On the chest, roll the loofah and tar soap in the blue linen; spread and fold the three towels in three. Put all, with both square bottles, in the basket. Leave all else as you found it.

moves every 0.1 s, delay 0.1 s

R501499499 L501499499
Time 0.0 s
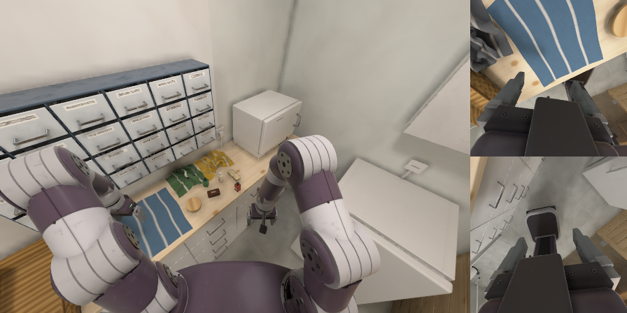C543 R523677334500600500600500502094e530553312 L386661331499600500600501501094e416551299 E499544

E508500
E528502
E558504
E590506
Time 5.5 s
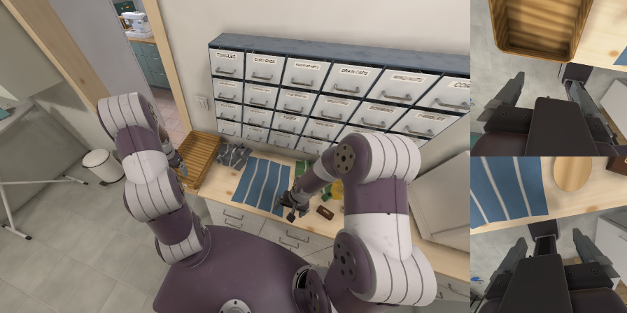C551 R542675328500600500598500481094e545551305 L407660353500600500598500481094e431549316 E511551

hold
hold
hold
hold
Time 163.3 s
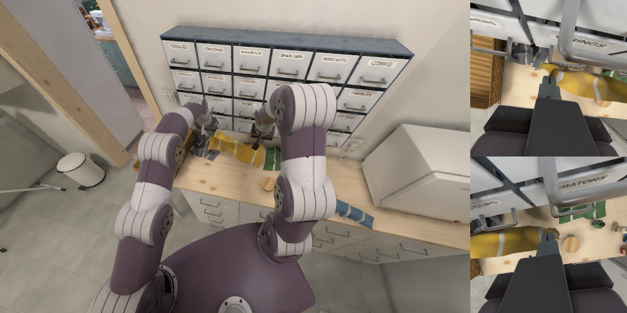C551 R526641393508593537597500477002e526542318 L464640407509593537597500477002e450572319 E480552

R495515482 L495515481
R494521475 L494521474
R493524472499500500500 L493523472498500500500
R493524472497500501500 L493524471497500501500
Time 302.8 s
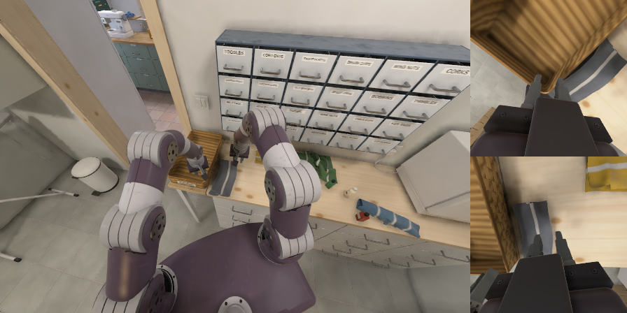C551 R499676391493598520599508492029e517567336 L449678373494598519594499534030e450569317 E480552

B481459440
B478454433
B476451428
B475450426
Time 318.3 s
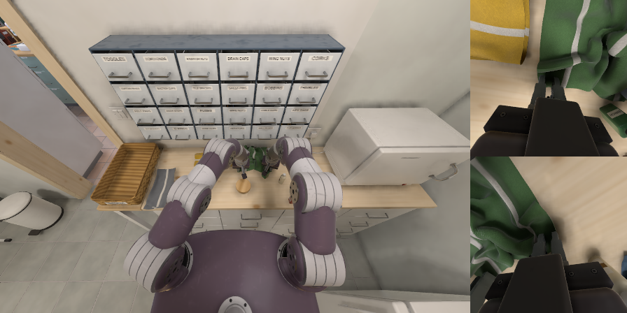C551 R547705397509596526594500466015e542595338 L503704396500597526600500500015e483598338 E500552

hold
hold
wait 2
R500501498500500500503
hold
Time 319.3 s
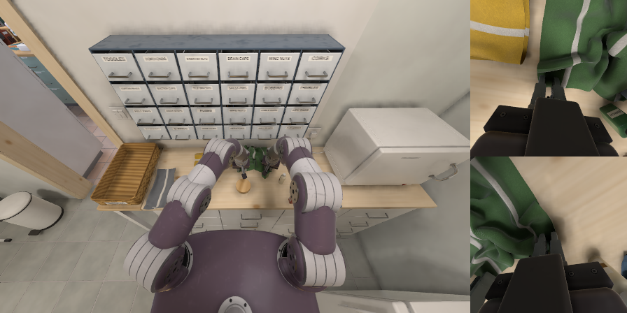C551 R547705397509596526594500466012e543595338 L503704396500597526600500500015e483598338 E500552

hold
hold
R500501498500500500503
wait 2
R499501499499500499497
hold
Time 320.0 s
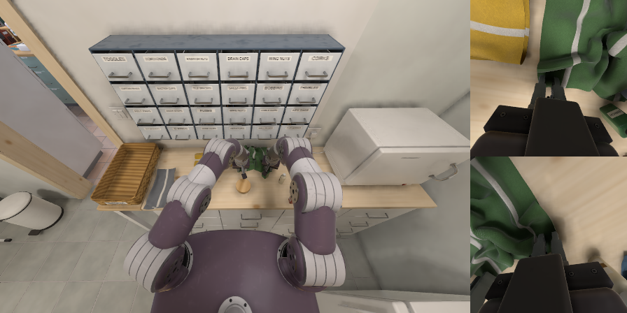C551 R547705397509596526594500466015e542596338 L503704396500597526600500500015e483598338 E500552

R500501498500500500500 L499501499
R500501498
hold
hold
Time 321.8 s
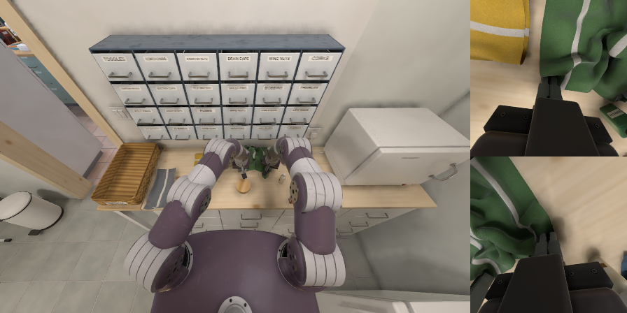C551 R547705397509596526594500466007e543595338 L503704396500597526600500500005e483598338 E500552

hold
hold
R500501498500500499497
hold
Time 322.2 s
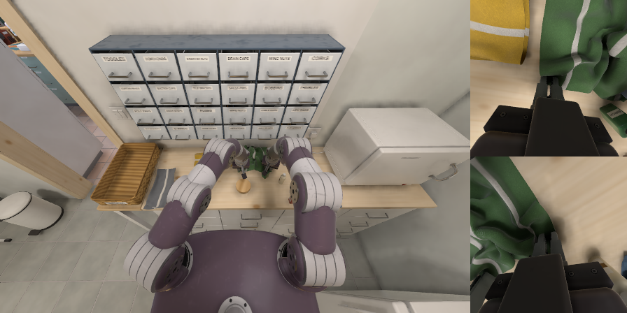C551 R547705397509596526594500466011e542595338 L503704396500597526600500500010e483598338 E500552

hold
hold
hold
R500501498500500500497 L499501499500500500497
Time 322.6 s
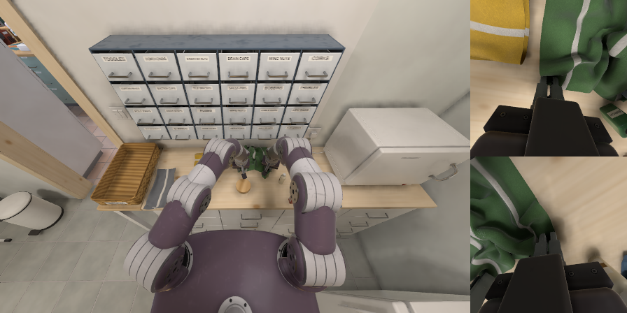C551 R547705397510596526594500466009e542596338 L503704396500597526600500500010e483598338 E500552

hold
R500501499499500500504
hold
R499501498
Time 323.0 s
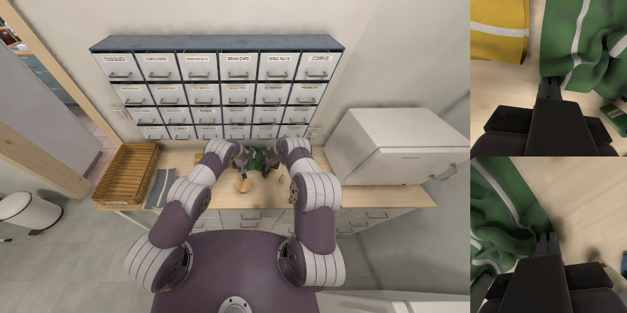C551 R547705397509596526594500466006e543596338 L503704396500597526600500500004e483598338 E500552

R499501498500500500497
L499501498500500500497
hold
hold
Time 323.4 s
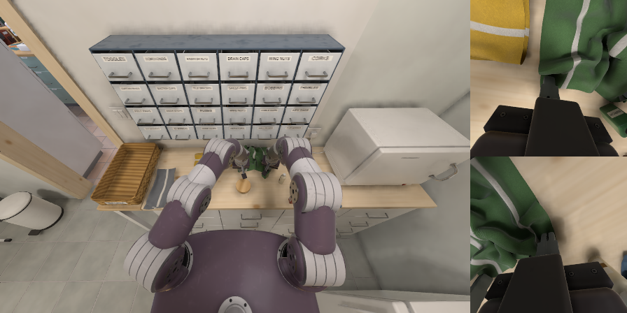C551 R547705397509596526594500466002e542596338 L503704396500596526600500500000e483598338 E500552

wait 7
L499499499
L499497498
L499492498499500500500
L499488498
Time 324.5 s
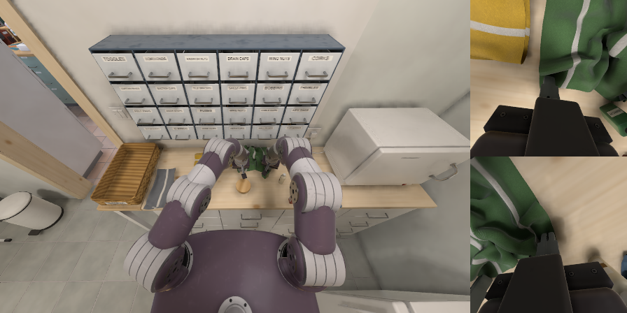C551 R547705397509596526594500466002e542596338 L503702395500597525600500500000e482596338 E500552

L499490498499500500500
L499494498
hold
hold
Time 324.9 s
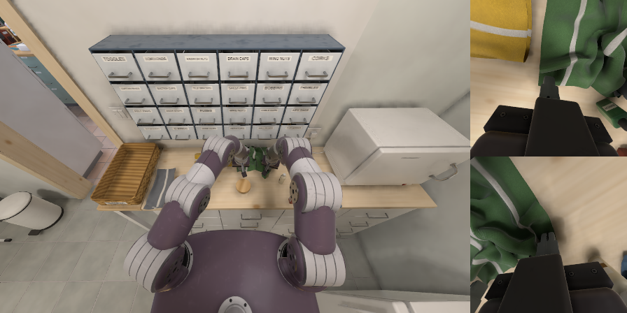C551 R547705397509596526594500466002e542596338 L503700395500597525600500500000e482594338 E500552

hold
L500499500500500500509
L501499500500500500528
L501499501
L502501502500500500504
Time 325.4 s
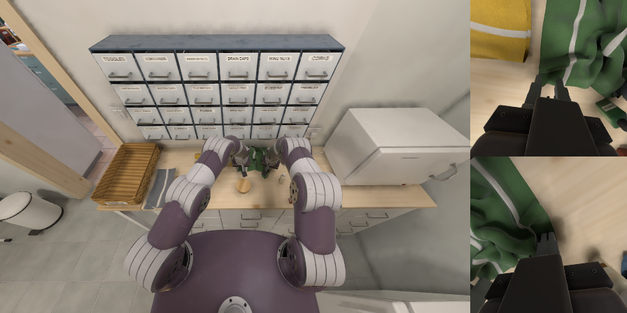C551 R547705397509596526594500466002e542596338 L503700395500597524600500500028e482594338 E500552

L502505503
L502509502499500500500
L501510502
L500509501499500500500
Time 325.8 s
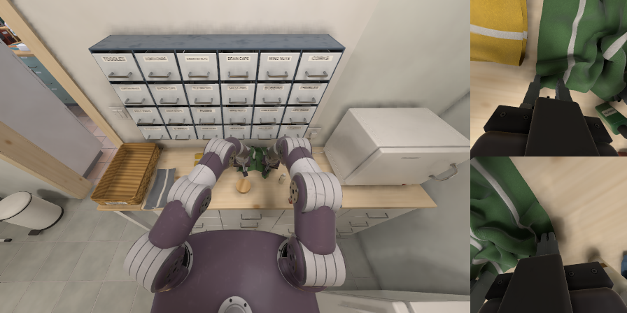C551 R547705397509596526594500466002e542596338 L504703397500597523600500500032e483599339 E500552

L499505500
hold
L499502499
hold
L499502499500500500495
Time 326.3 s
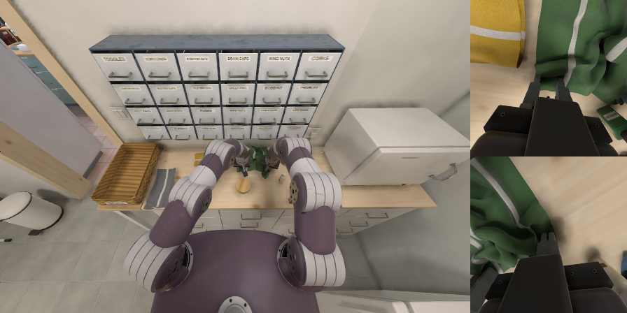C551 R547705397509596526594500466002e542596338 L504704397500597523600500500032e483601339 E500552

L500502499
L501502499500500500495
L502502499
L501502499500500500496
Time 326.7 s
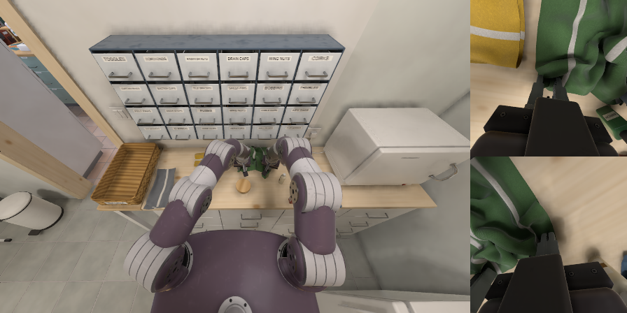C551 R547705397509596526594500466002e542596338 L505704398500597523600500500022e483601339 E500552

L501502498
L502502498500500500495
hold
L501502498500500500496
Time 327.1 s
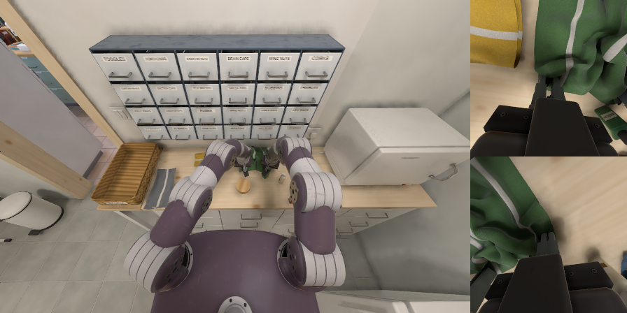C551 R547705397509596526594500466002e542596338 L506704398500597523600500500014e483601339 E500552

L502502498
L502502499500500500497
L502502499
L501502498500500500497
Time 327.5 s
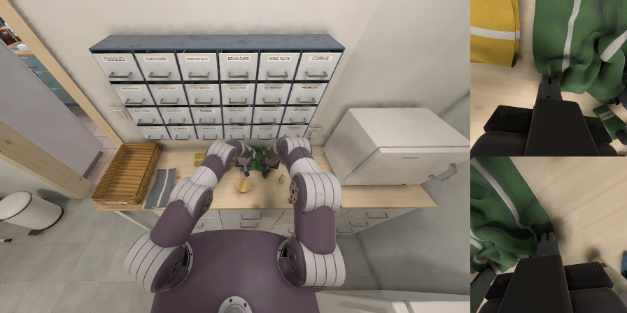C551 R547705397509596526594500466002e542596338 L507704398500597523600500500004e484602339 E500552

L501502498
L501502498
L501502498
hold
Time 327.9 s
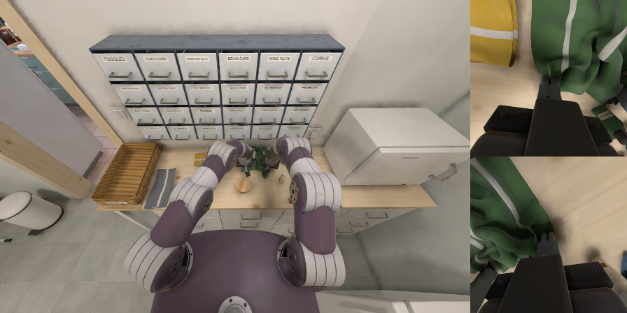C551 R547705397509596526594500466002e542596338 L508704398500597523600500500003e484602338 E500552

hold
hold
hold
R500496498501500500500 L498497498501500500500
R500490498 L498491497502500500500
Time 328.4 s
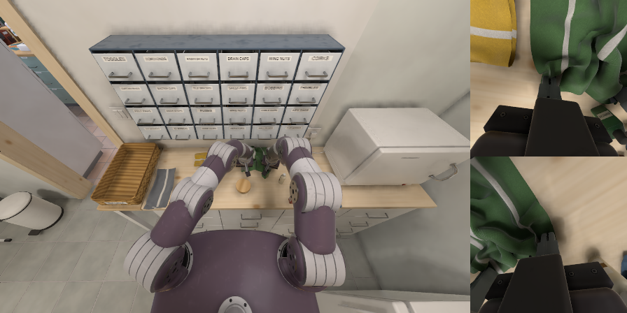C551 R547705397509596526594500466002e542596338 L508704397500597523600500500003e485602338 E500552

R501480497502500499500 L498481496503500500500
R501472496503500498500 L497473495504500500500
R500469494503500499500 L496470493504500500500
R501470493502500499500 L496470493503500500500
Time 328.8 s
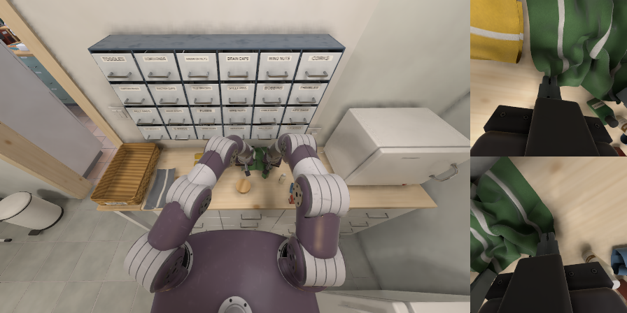C551 R548696396511595530594500466002e542589335 L507695395500596528600500500003e484593336 E500552

R501471493501499499500 L496470493502499501500
R501472492 L496471492
R502471491500498500500 L496471491501500500500
R501471489500497500500 L496471491
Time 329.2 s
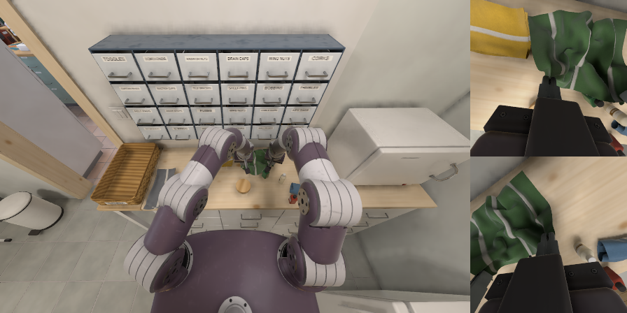C551 R549682393511594532595500468002e543575328 L505681392500595532600500500003e482577331 E500552

R501471490500497500500 L495471492501500500500
R501471491500497500500 L494471493
R500470493499497500500 L494471494
R500469494499497500500 L495469495499500501500
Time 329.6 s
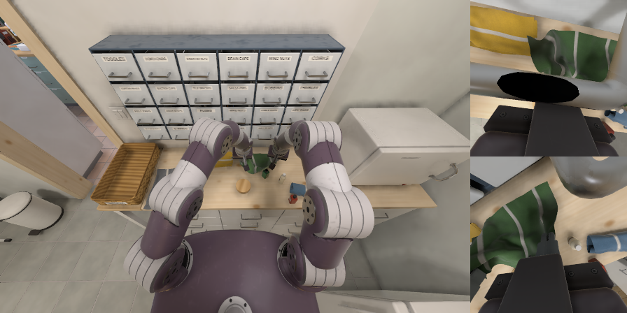C551 R549671390509594533596500472002e543567323 L504670390501594533600499500003e480569327 E500552

R500469494498497500500 L494469495498500501500
R500469494498497500500 L493470495498500500500
R500471495498497501500 L492471496498500500500
R499474496498498501500 L490474496498500500500
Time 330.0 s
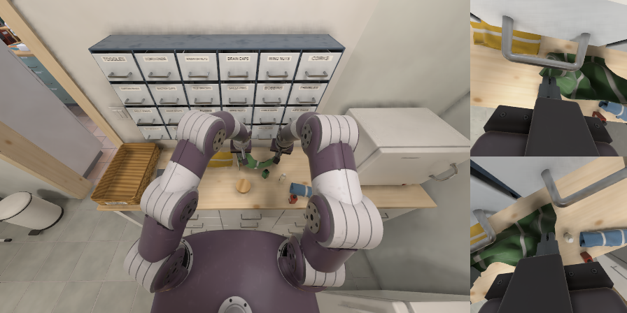C551 R550656387507595531597500477002e544556316 L501655388500595531600500500003e475558321 E500552

R499476498498498500500 L487477497498500500500
R499480498 L483480498
R499483498499499500500 L477482499
R498486498499499500500 L474485499499499500500
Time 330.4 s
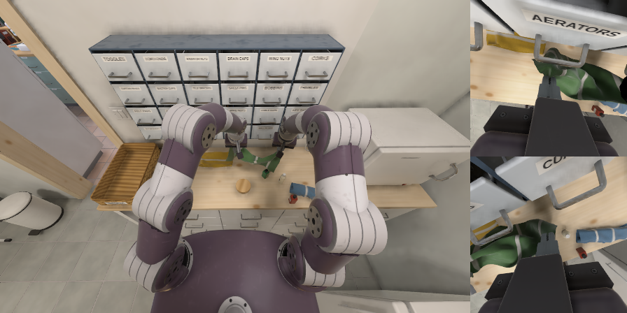C551 R549648387507595530598500478002e544553313 L495647387500596529600500499003e472554318 E500552

R498489498 L478489498
R498493499 L485494498499500501500
R499497499 L492497499
R500499499
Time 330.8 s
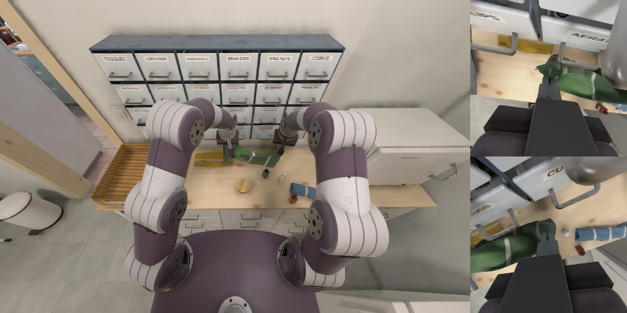C551 R549644387507595529598500479002e544551311 L487643387500596528600500500003e467550317 E500552

hold
hold
hold
hold
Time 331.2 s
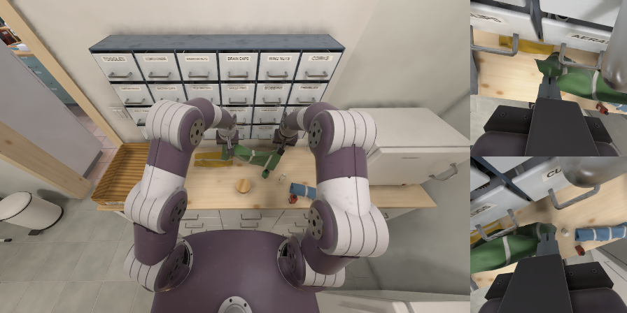C551 R549645387506596529598500479002e544551311 L486643387500596528600500500003e466550317 E500552

hold
hold
hold
hold
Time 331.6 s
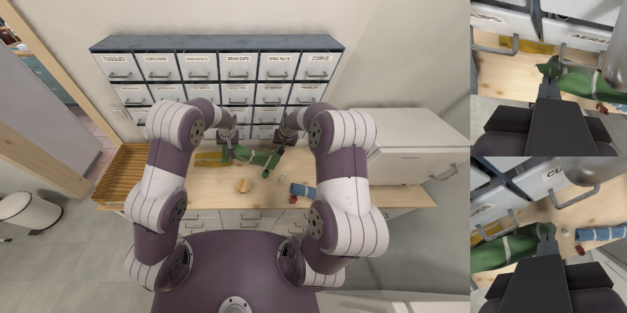C551 R549645387506596529598500479002e544551311 L487643387500596528600500500003e466550317 E500552

hold
hold
hold
L499499499
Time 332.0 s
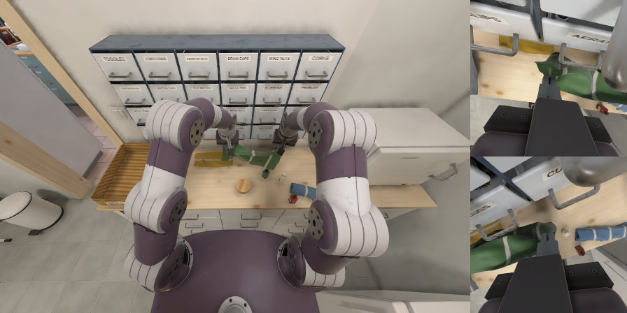C551 R549645387506596529598500479002e544551311 L487643387500596528600500500003e466550317 E500552

hold
hold
hold
hold
